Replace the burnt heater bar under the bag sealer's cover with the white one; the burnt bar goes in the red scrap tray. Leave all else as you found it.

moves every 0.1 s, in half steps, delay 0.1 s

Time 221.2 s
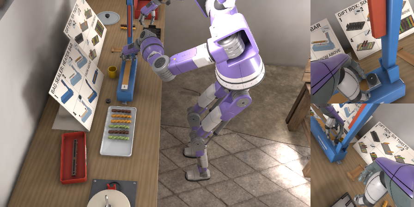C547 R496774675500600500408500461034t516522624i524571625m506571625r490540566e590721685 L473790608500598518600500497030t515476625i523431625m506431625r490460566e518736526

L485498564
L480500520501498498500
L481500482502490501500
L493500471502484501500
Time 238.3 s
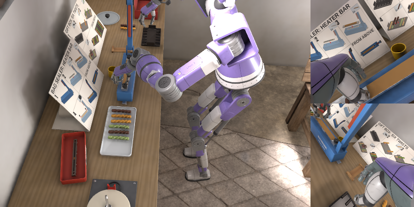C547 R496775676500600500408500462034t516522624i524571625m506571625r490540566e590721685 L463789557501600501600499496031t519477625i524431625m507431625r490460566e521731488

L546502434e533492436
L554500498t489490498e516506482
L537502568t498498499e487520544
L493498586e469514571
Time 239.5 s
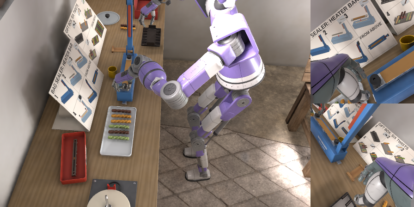C547 R496774675500600500408500461034t516522624i524571625m506571625r490540566e590721685 L466789545500600501600500496029t515476624i524431625m506431625r490460566e526729477

hold
hold
L515502504t500501500
L530502517499498502500
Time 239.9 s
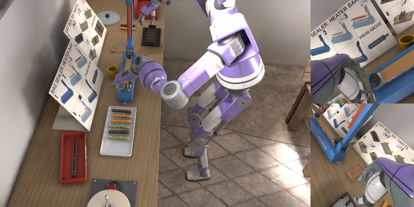C547 R496774675500600500408500462034t516522624i524571625m506571625r490540566e590721685 L467789545500600500600500496029t515475624i524431625m506431625r490460566e526729477

L527502555
L507502587e467516569
L473502582
L446502533
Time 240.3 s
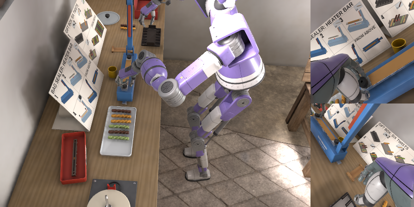C547 R495774675500600500408500461034t516522624i524571625m506571625r490540566e590721685 L470789556499600500600501498033t515476624i524429626m506427626r490460566e524732483

L450498460
L480498415
L528500421500500500500t496498500e534488429
L556502456t486493500e529496451
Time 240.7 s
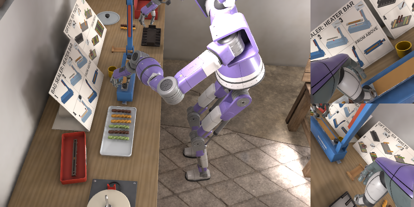C547 R496775675500600500408500462034t516522624i524571625m506571625r490540566e591721685 L465789548500600500600500497036t521482625i524431625m506431625r490460566e525730480

L550502534t492492499e502512510
L518502584t498498500e477520562
L474502580e467508569
L445502534t501501500e474494543
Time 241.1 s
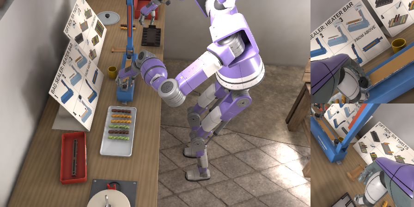C547 R495774675500600500408500461034t516522624i524571625m506571625r490540566e590721685 L470789556500600500600500497032t514475625i524429626m506426626r490460566e524732483

L448498459e496484486
L483498415e522484440
L528500424e534492432
L556502458t487495500e530502452
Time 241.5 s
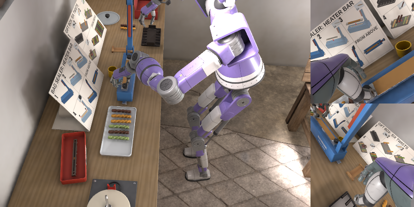C547 R496775676500600500408500462034t516522624i524571625m506571625r490540566e591721685 L464789550500600500600500497039t528485625i524431625m506431625r490460566e523730484

L551502536t492493499e504516511
L518500584t498498499e477520562
L473500582e466508571
L446502533t501500500i500505499e474494543
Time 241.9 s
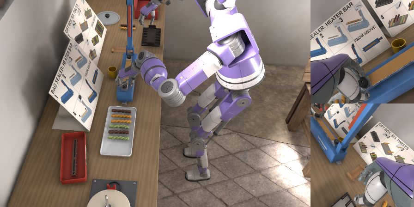C547 R495774675500600500408500461034t516522624i524571625m506571625r490540566e590721685 L470789556500600500600500497032t514475624i524429626m506426626r490460566e524732483

L448498459i500501500e497484485
L480500415e522484440
L528502421t495499500e535492430
L557502457t486495500e530502452
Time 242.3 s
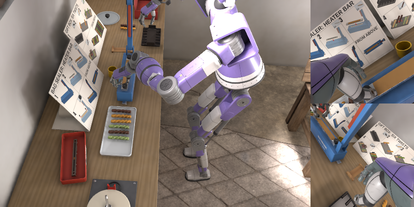C547 R496775676500600500408500462034t516522624i524571625m506571625r490540566e591721685 L464790551501600501600500496039t530485625i524431625m506431625r490460566e523730484

L551502533t490492499e502516510
L518502584t497498500e477520562
L474500580t499500500e467508569
L446500536e474494543
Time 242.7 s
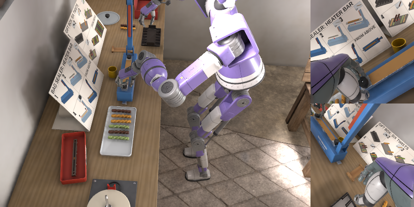C547 R495774675500600500408500461034t516522624i524571625m506571625r490540566e590721685 L470790556500600500600500497032t514475625i524429626m506426626r490460566e524732483

L450500460e496486486
L482498416e522484440
L526500423e535492430
L556502456t484493499e533502452
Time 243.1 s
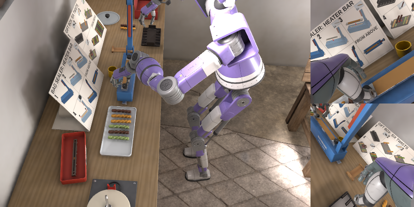C547 R496774675500600500408500462034t516522624i524571625m506571625r490540566e591721685 L465789548500600500600500497036t521482625i524431626m506431625r490460566e525730480

L551504536t492492499e504516511
L520502582t499498500e477520562
L492500580t501500500
L478500542501502498500
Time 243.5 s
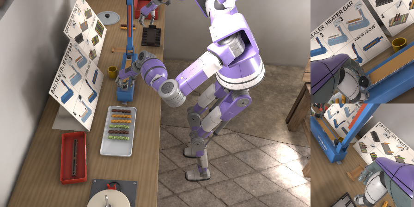C547 R495774675500600500408500461034t516522624i524571625m506571625r490540566e590721685 L470790555500600500600500498033t514475624i524429626m505426626r490460566e524732483

L477500496500494500500
L489500475500486500500
L496502473500482500500
L500500482500482500500
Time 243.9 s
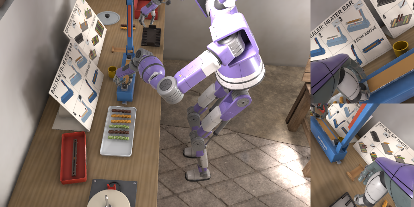C547 R496774675500600500408500462034t516522624i524571625m506571625r490540566e590721685 L467790555500600500600500504029t515476624i524431626m506431625r490460566e523733487

L501500490500488500500
hold
hold
hold
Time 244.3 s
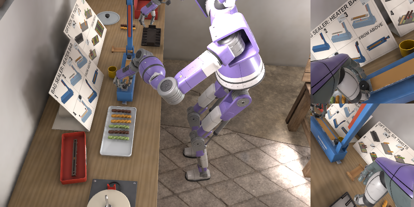C547 R496774675500600500408500462034t516522624i524571625m506571625r490540566e590721685 L467790553500600500599500511030t515476624i524431626m506431625r490460566e523734487

Li500504500m500503500
Li500506500m500505500
Li500506500m500505500
Li500506500m500505500
Li500506500m500505500
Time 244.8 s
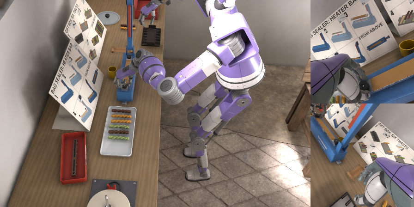C547 R496774675500600500408500462034t516522624i524571625m506571625r490540566e590721685 L467790553500600500599500511025t515476624i524436626m506435625r490460566e523734487

Li500506500m500505500
Li500506500m500500499
Lt501486497i499506497m500505497r500500499
Lt502473492i497511495m499511495r500500497
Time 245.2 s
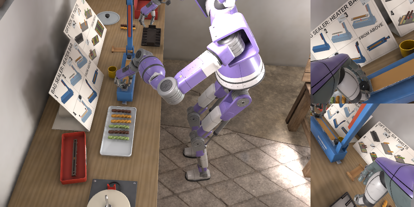C547 R496775675500600500408500462034t516522624i524571625m506571625r490540566e590721685 L466790553500600500599500511021t515477625i524442626m506439626r490460566e523734487

Lt503471491i497512494m499512495
L500500500500502500500t503475492i497512495r500500497
L498500499500516500500t503474492i497513495m500512495r500500497
L498500499500530500500t503474491m500513495
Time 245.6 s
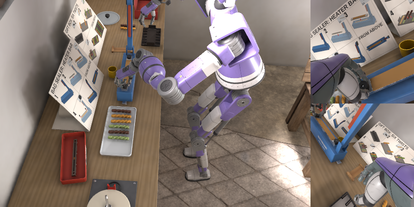C547 R496774675500600500408500462034t516522624i524571625m506571625r490540566e590721685 L467790554500600500599500510018t515474624i524442625m505439625r490460563e523734487

L500500500500536500500t503473491i498514495r500500497e502480473
L500500500500538500500t502469489i497516494m500513494
L500500500500538500500t500467487i497517492m500514493r500499497
L500500500500538500500t499465486i496519492
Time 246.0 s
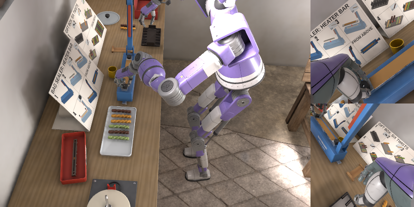C547 R496774675500600500408500461034t516522624i524571625m506571625r490540566e590721685 L467790553500600500599500487017t519474624i524442626m506441625r490459559e524730482

L502500501500530500500t497465486r500499498
L502500501500520500500r500499499
L500500500500514500500t496466486
L500500500500514500500
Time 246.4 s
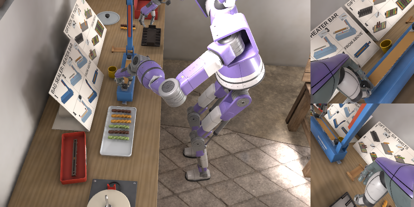C547 R496774675500600500408500462034t516522624i524571625m506571625r490540566e590721685 L467790553500600499594500466017t520473624i524441626m507441625r490458557e524728479

L500500500500514500500
L498500499500514500500t495466486i497518492r500499499
L500500497501512498500
L500500497500512500500
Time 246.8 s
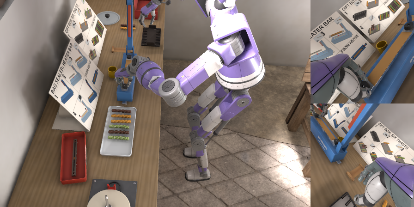C547 R496774675500600500408500462034t516522624i524571625m506571625r490540566e590721685 L467790554500600500590500457016t520473624i524443625m507441625r490457556e524727478

L500500497500514500500t493466486i496515493
L500500497500514500500
L498500499500514500500e494484495
L498500499500514500500
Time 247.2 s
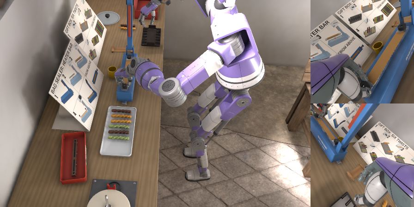C547 R496775675500600500408500462034t516522624i524571625m506571625r490540566e590721685 L467790554500600500586500449016t520473624i525443625m507441625r490457555e524725477

L500500500500496500500t492467486
hold
hold
hold
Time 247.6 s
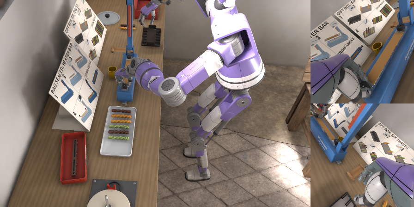C547 R496774675500600500408500462034t516522624i524571625m506571625r490540566e590721685 L467790554500600500586500449016t519473624i524443625m507440625r490457555e524725477

Lt492467486i496515494m498515493
Lt495482495i498507498m499508497
Lt501500500i501500500m501500500
Lt501501500i501499500m501499500
Lt500501500m501498500
Lt498501500i500498500m500498500
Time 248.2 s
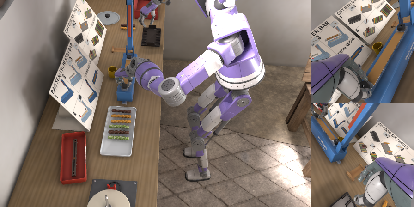C547 R496775675500600500408500462034t516522624i524571625m506571625r490540566e590721685 L467790554500600500586500449020t520475624i525441626m507438625r490457555e524724477

Lt498502500i500498500m500497500
Lt497507500i499487500m500491500r500502504
Lt496513500i499483500m500486500r500501505
Lt497515500i499481500m500483500r500501505
Lt498515500i500482500m499483500r500501506
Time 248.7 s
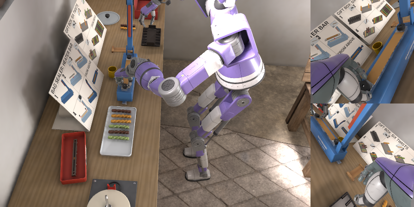C547 R496774675500600500408500462034t516522624i524571625m506571625r490540566e590721685 L467790554500600500586500449037t517482625i524430626m507429625r490458559e524724477

Li500487500m499487500
Lt499504500r500501504
hold
hold
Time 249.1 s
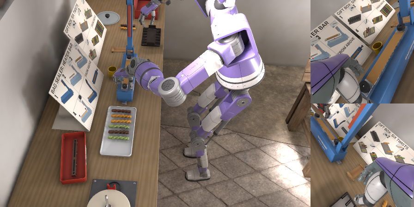C547 R496774675500600500408500462034t516522624i524571625m506571625r490540566e590721685 L467790554500600500586500449070t515496625i524411626m506411625r490459565e524724477

hold
L500498500
L500484500
L501460498500498503500
L501434498505498507500
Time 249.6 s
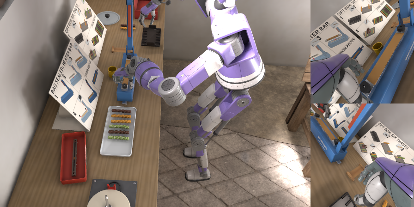C547 R496775675500600500408500462034t516522624i524571625m506571625r490540566e590721685 L467788554500600500586500449070t515496625i524411626m506411625r490460566e523724476

L503416497507496511500
L503412500507496514500
L503418500510494516500
L503430500510494516500
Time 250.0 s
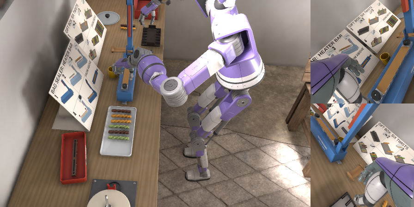C547 R496774675500600500408500462034t516522624i524571625m506571625r490540566e590721685 L467771554491599504587510452070t515496625i524411626m506411625r490460566e525719472

L504438498508496515500
L503456500505498510500
hold
L500496500
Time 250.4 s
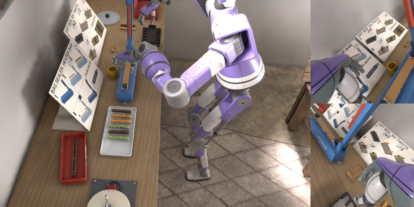C547 R496774675500600500408500462034t516522624i524571625m506571625r490540566e590721685 L467760554482598509587520455070t515496625i524411626m506411625r490460566e527717468

hold
hold
hold
hold
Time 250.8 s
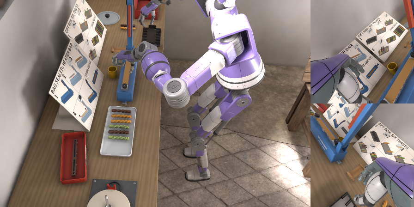C547 R496774675500600500408500462034t516522624i524571625m506571625r490540566e590721685 L467759554482598509587520455070t515496625i524411626m506411625r490460566e527717468

hold
hold
hold
hold
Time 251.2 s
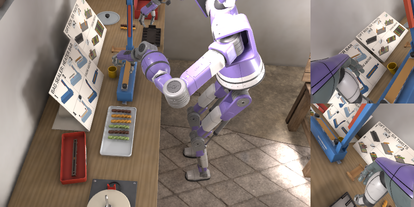C547 R496774675500600500408500462034t516522624i524571625m506571625r490540566e590721685 L467760554482598509587520455070t515496625i524411626m506411625r490460566e527717468

done
